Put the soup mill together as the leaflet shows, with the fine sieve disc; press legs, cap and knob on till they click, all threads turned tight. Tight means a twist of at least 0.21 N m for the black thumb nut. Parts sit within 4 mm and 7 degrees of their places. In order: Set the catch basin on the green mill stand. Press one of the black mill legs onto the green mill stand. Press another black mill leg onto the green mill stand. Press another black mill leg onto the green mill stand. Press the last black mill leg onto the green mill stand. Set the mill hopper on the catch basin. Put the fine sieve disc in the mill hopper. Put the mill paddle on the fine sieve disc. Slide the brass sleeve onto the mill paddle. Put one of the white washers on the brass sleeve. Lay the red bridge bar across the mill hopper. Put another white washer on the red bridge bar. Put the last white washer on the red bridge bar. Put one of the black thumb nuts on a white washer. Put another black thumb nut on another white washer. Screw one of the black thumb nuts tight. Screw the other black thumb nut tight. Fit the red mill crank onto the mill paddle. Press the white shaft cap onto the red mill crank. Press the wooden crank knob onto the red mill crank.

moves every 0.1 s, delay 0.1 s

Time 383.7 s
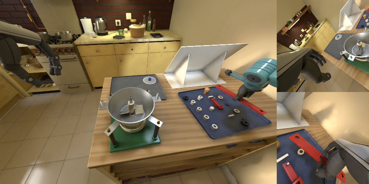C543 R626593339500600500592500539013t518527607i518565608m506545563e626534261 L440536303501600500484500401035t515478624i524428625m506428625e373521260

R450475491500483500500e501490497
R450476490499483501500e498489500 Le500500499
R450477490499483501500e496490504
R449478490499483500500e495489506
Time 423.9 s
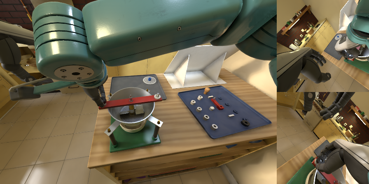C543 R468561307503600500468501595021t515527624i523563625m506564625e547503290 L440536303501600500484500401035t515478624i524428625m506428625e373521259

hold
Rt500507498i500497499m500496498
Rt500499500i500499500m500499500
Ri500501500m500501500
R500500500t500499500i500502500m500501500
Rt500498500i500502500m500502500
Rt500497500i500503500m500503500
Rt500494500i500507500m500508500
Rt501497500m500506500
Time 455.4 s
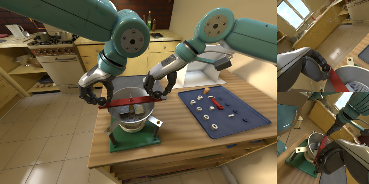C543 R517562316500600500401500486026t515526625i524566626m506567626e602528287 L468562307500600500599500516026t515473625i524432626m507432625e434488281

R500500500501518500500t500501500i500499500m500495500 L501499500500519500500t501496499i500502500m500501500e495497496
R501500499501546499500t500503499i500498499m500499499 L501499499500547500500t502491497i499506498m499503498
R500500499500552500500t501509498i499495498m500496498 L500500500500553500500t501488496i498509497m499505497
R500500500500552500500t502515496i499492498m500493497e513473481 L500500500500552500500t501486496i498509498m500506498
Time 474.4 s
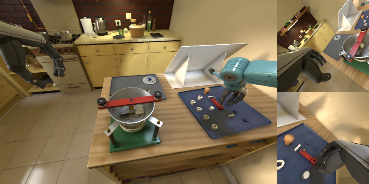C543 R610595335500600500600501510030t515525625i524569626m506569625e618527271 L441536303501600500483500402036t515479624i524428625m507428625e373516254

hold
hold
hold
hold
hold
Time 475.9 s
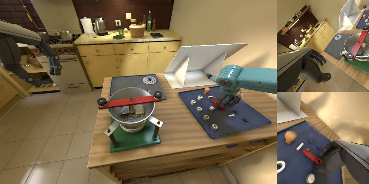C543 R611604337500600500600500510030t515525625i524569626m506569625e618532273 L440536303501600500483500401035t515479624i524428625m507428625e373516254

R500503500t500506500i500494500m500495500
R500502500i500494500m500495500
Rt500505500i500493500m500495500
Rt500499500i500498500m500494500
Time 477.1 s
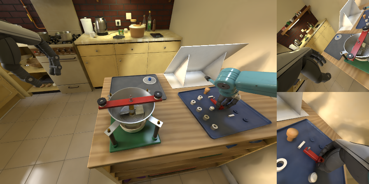C543 R611605337500600500599500512017t515530624i524562625m507563625e618533273 L440536303501600500483500401035t515479624i524428625m507428625e373516254

R475463495500483500500
R469463493500481500500
R466465493500481500500e500483493
R464468493500481500500
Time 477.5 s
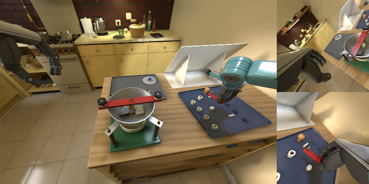C543 R601590335500600500594500534017t515530624i524562625m507563625e621528269 L440536303501600500483500401035t515479624i524428625m507428625e373516254

R463470492500481500500
R462471492499482501500
R460473492499482501500 L500500500
R459474492500481500500e491483503 Le500497498
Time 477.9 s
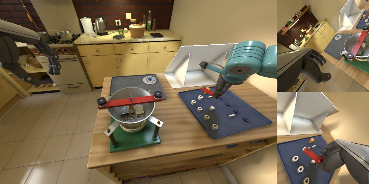C543 R585576331500600500581500559017t515530625i524562625m507563625e619521267 L440535303501600500483500401035t515479624i524428625m507428625e373516254

R459476491500481500500
R458477491500481501500
R457479491499481501500
R456480492499481500500
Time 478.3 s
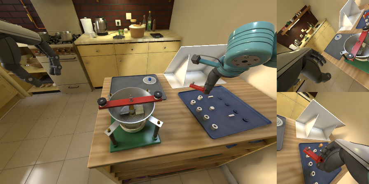C543 R568566328500600500561500579017t515530625i524562625m507563625e615515270 L440536303500600500483500401035t515479624i524428625m507428625e373515254

R455481491500481500500e483484509
R455483490500481501500e482484508
R455485490500481501500t503517495e481486509
R454487491500481501500e479488511
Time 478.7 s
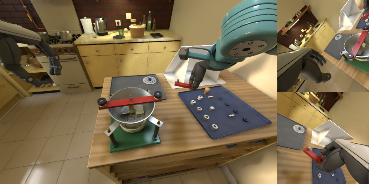C543 R549558323500600500537500593017t515530625i524562625m507563625e608508273 L440536303500600500483500401035t515479624i524428625m507428625e373515254

R453488491500481500500e478489512
R453491490500481500500e476490512
R453493490499482501500
R453494491499482501500
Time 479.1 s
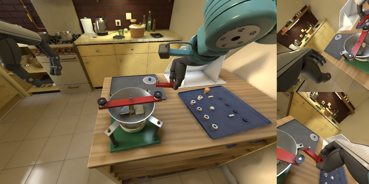C543 R529553319501600500509500600017t516530625i524562625m507563625e598503279 L440536303500600500483500401035t515479624i524428625m507428625e373515254

R453497490500482501500
R451500490500484501500
R451501490500488500500e464494512
R455504491500493500500e463493509
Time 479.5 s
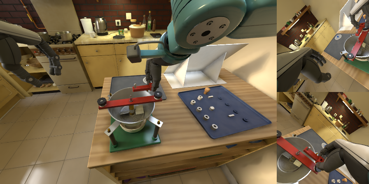C543 R508552315500600499483501599017t516530625i524562625m507563625e586502285 L440536303500600500483500401035t515479624i524428625m507428625e373515254

R463505492e466495507
R477504495
R490502498
hold
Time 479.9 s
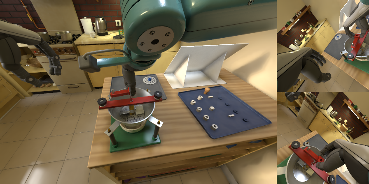C543 R493554311501600499477501597017t516530625i524562625m507563625e572500288 L440536303500600500483500401035t515479624i524428625m507428625e373515254

hold
hold
hold
hold
R501501500497500502500
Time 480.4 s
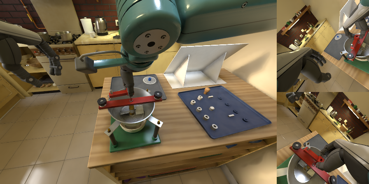C543 R492554311500600499477501597017t516530625i524562625m507563625e571500288 L440536303501600500483500401035t515479624i524428625m507428625e373516254

R501503499494500503500
R501506500
R501509500
R500511500
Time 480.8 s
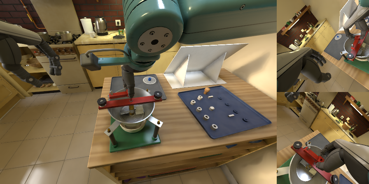C543 R492556311498600494477505597017t516530625i524562625m507563625e573502289 L440536303501600500483500401035t515479624i524428625m507428625e373515254

R500510500
R500507500
R500505500
hold
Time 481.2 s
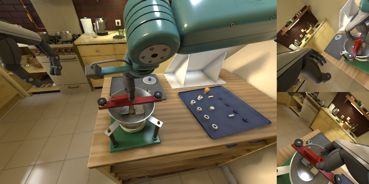C543 R492559311498600494477505597017t516530625i524562625m507563625e573503290 L440536303501600500483500401035t515479624i524428625m507428625e373515254

hold
hold
R500504500500504500500
R500507500500506500500
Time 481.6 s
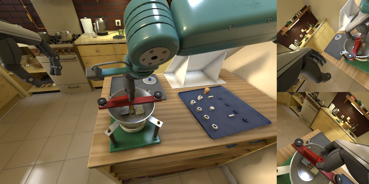C543 R492560311498600494478505597017t516530625i524562625m507563625e573504290 L440536303501600500483500401035t515479624i524428625m507428625e373516254

R500506500500505500500
R500504501t502513496i499494498m499495498
R500503501t501505499i500498500m500498500
Rt500499500i500501500m500501500
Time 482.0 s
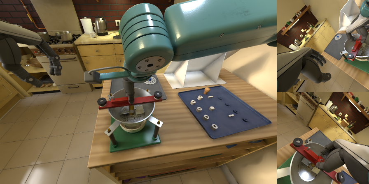C543 R492563311497600494484505599017t516530625i524562625m506563625e571504291 L440536303500600500483500401035t515479624i524428625m507428625e373515254

Rt500499500i500501500m500501500
Rt500498500i500502500m500502500
Rt500498500i500502500m500503500
Rt500495500i500505500m500505500
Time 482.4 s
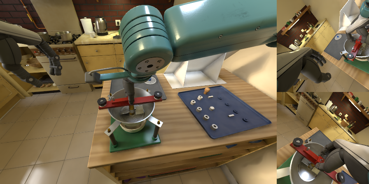C543 R492563311497600494484505599022t516528625i525565626m507565625e571504291 L440536303501600500483500401035t515479624i524428625m507428625e373515254

Rt500496500
Rt500498500i499503500
R500499500
R500489500
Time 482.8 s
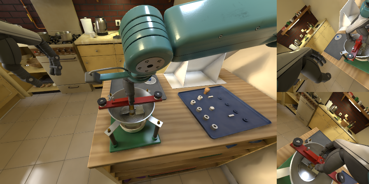C543 R492563311497600494484505599030t515524625i524569626m507569625e571504291 L440536303501600500483500401035t515479624i524428625m507428625e373516254

R503479500t500503500i500499500e504489492
R516475503500504500500t500502500i500498500m500498500
R531478506500509500500
R544489508500512500500
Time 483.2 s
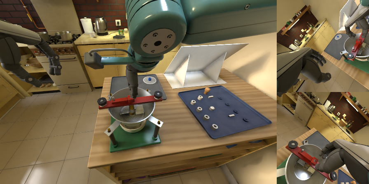C543 R497554312497600495488505599027t516526625i524568626m507568625e574501288 L440536303501600500483500401035t515479624i524428625m507428625e373515254

R550500509501512499500
R551508510501512499500e537505487
R551512510501512499500
R550514509501513499500
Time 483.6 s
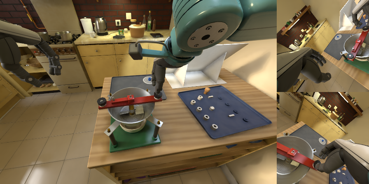C543 R517555316496600496506504600026t516526625i524567626m507567625e589502283 L440536303501600500483500401035t515479624i524428625m507428625e373515254

R550516509500513499500
R549518510500512499500
R549519510500512499500e529516485
R548520509501513499500e526515484
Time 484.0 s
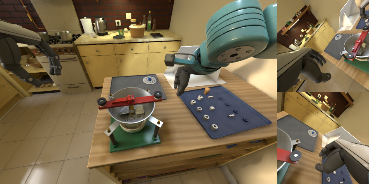C543 R539562321496600498524503597026t516526625i524567626m507567625e604508277 L440536303501600500483500401035t515479624i524428625m507428625e373515254

R547521509501513498500e524516485
R547522509500512498500e524520485
R547522509500512499500e521518484
R547523509501512499500
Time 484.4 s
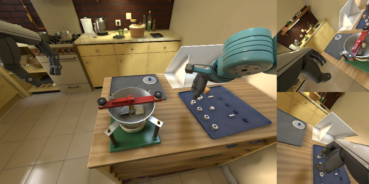C543 R559571325498600499541502591026t516526625i524567626m507567625e615516271 L440536303501600500483500401035t515479624i524428625m507428625e373515254

R546524509501512499500
R546525509501513498500
R545526509500513498500
R545527508500511499500
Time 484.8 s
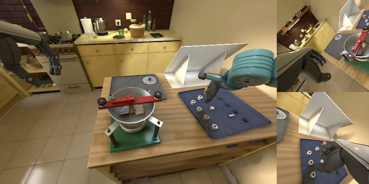C543 R579581329499600500558501582026t516526625i524567626m507567625e622524264 L440536303501600500483500401035t515479624i524428625m507428625e373515254

R543527508501508499500e510514486
R536526507501505499500
R527522506
R516515503
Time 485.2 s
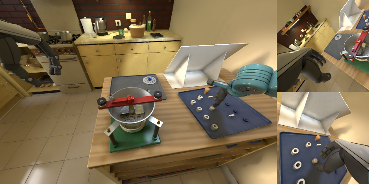C543 R596593332500600500566500575026t516526625i524567626m507567625e627530259 L440536303501600500483500401035t515479624i524428625m507428625e373515254

R507508501
R502503500
hold
hold
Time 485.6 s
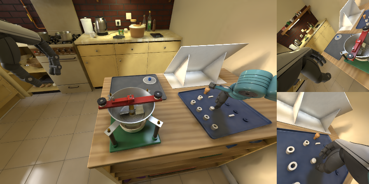C543 R599596333500600500566500575026t516526625i524567626m507567625e628533257 L440536303501600500483500401035t515479624i524428625m507428625e373515254

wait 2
R499511505
R499521509t500504500i500496500m500497500
R499526507t500506500i500494500m500495500
R499523503t499506500i500494500m500495500
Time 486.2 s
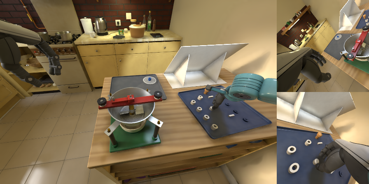C543 R599601335500600500566500575023t516528625i524565626m507566625e627534260 L440536303500600500483500401035t515479624i524428625m507428625e373515254

R500514500t499506500i500494500m500495500
Rt500506500i500494500m500495500
Rt500500499m500500499
Rt501508497i499497498m500497498
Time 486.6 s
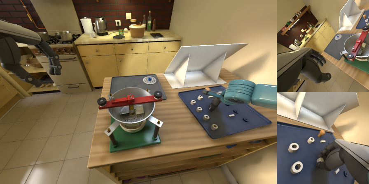C543 R599606335500600501566500575013t515532625i524559626m507561626e626536262 L440536303501600500483500401035t515479624i524428625m507428625e373515254

Rt502514495i499495497m499495497
Rt502519494i499493497m499492497
R499498500t502517494
R495490499t502515495e498493502
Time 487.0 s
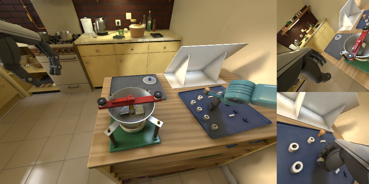C543 R599606335500600500566500575011t515534624i524559625m506561625e626536262 L440536303501600500483500401035t515479624i524428625m507428625e373515254

R490480498500499500500i498492497
R480470496500498500500
R471463494499498500500
R464461493499498500500
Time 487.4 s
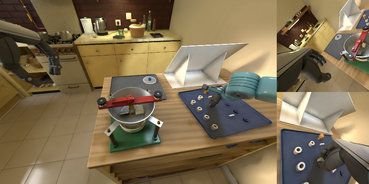C543 R592596334500600500565500576011t515535624i524558625m506561625e626532262 L440535303501600500483500401035t515479624i524428625m507428625e373515254

R462463492500498500500e487478513
R461465491500498500500
R460466491500498500500t501512496i498494498m500493497
R458468491499497500500t500510497i498495498m500494498
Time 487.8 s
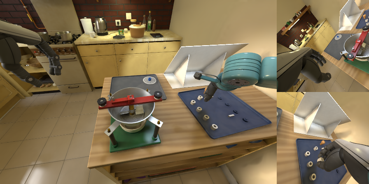C543 R576581330500600501562499578011t515535624i524558625m506561625e621524267 L440536303500600500483500401035t515479624i524428625m507428625e373515254

R457469491t500512497i499494498
R456472491500498501500t500510497i499494498e474476517
R456473491500497501500t501512496e471476516
R455474490500497500500e468477516
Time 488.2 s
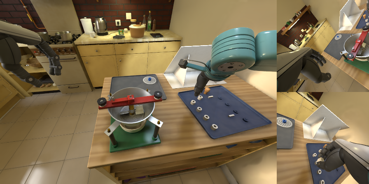C543 R558568326500600500560500580011t515534624i524559625m506562625e611514275 L440536303500600500483500401035t515479624i524428625m507428625e373515254

R453477490500498500500e465478516
R452479490500498500500t501511497e462479515
R452481489499498500500e461481513
R451483489499497500500t502514496i499493498m500492497e459483511
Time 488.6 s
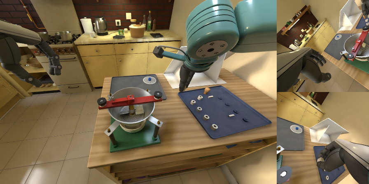C543 R538558322500600500557499582011t515534624i524559625m506562625e596505281 L440536303500600500483500401035t515479624i524428625m507428625e373515254

R450486489500497501500t502515495m500492496e457486510
R449489489500498501500i498492497e454482504
R449492489500498500500e451480499
R448496489500498500500e451487499
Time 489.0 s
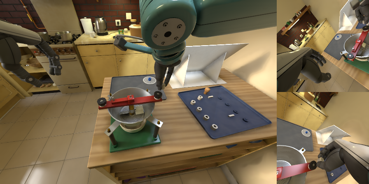C543 R516553317500600500554500584011t515534624i524558625m507561625e577497285 L440536303500600500483500401035t515479624i524428625m507428625e373515254

R449500489500498501500e453495501
R456503490
R465504492
R479504495
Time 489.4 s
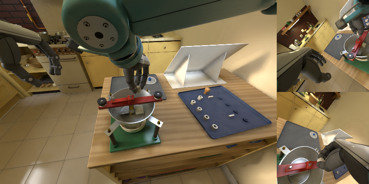C543 R496553312500600500552500585011t515534624i524558625m506561625e557494285 L440536303500600500483500401035t515479624i524428625m507428625e373515254

R491502498e492506504
R497501500
hold
hold
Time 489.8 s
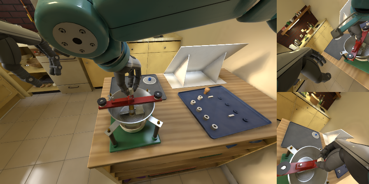C543 R492554311500600500552500585011t515534624i524558625m506561625e551496286 L440536303500600500483500401035t515479624i524428625m507428625e373515254

hold
hold
R500503500502500499500
R499505499504500498500
R499507499
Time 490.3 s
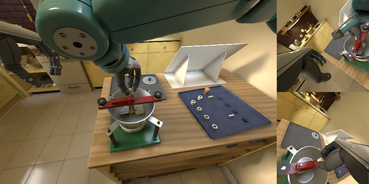C543 R492555311500600502552498585011t515534624i524558625m506561625e550496286 L440536303500600500483500401035t515479624i524428625m507428625e373515254

R499507499
R500506500
R500504500
hold
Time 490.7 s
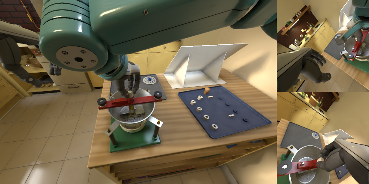C543 R491557311501600503552496585011t515534624i524558625m506561625e549497286 L440536303501600500483500401035t515479624i524428625m507428625e373515254

hold
hold
R500503500t502523491i498490496m499489495
R500506500t503526490i498488496m499487495
R500508500t503526489i498488495
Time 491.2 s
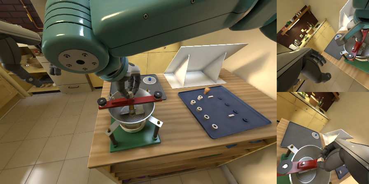C543 R491558311501600503552496585010t515535624i524558625m506561625e549497286 L440536303501600500483500401035t515479624i524428625m507428625e373515254

R500508500m500487494e499509506
R500510500e500512508
R500512500e500512508
R500514500
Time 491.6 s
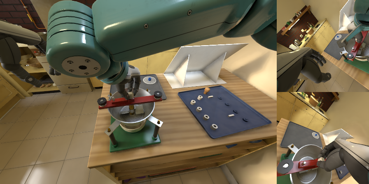C543 R491559311501600504552496585008t515536624i524556624m507561624e549499288 L440536303501600500483500401035t515479624i524428625m507428625e373515254

R500515500
R500516500
hold
hold
R501510501
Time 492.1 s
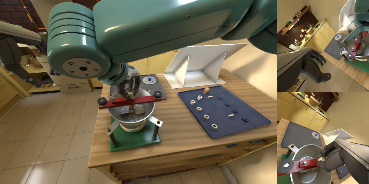C542 R491560311501600505552496585008t515536623i524556624m507562624e549501289 L440536304500600500483500401035t515479624i524428625m507428625e373516254

R501506501
R500502501
R500500500
R500498500
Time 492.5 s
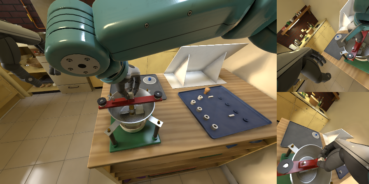C543 R491559311501600503552496585008t515536623i524556624m507562624e549500289 L440536303501600500483500401035t515479624i524428625m507428625e373515254

R500496500
R500496500t502522492i497491497m499487496
Rt502517494i498493498m499490496
hold
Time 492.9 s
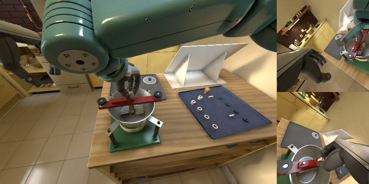C543 R491558311501600503552496585009t515536624i524557625m507562625e549500288 L440536303501600500483500401035t515479624i524428625m507428625e373515254

hold
R500499500
R500498500
hold
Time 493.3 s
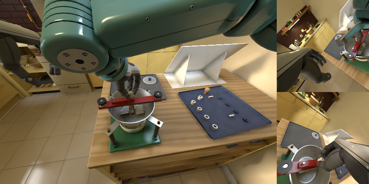C543 R491557311501600503552496585009t516536624i524557625m506562625e550500288 L440536303500600500483500401035t515479624i524428625m507428625e373515254

hold
hold
R500493500
R500488500
hold
